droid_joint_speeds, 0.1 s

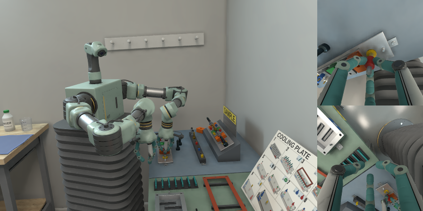R joints 83 42 -81 134 -132 119 101, 357 -160 985, 0 0 -100, -65 76 0, 30, tips 0 -22 147, 20 12 147, -20 12 147. L joints 81 28 -96 121 -129 111 -13, 349 111 907, -16 11 -98, 32 -93 -16, 15, tips 0 15 146, 14 -8 146, -13 -8 145. Torso joints 400. Base. Camera 775 -1135 1502, -33 91 -25, 94 32 -6

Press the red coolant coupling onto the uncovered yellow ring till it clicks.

[0.00, 0.00, 0.00, 0.00, 0.00, 0.00, 0.00, 0.79, 0.000, 0.000, 0.000, 0.000, 0.000, 0.000, 0.000, 0.000, 0.000, -0.03, -0.04, -0.04, 0.02, -0.09, -0.01, 0.06, 0.82, 0.000, 0.000, 0.000, 0.000, 0.000, 0.000, 0.000, 0.000, 0.000, 0.000, 0.000, 0.000, 0.00]
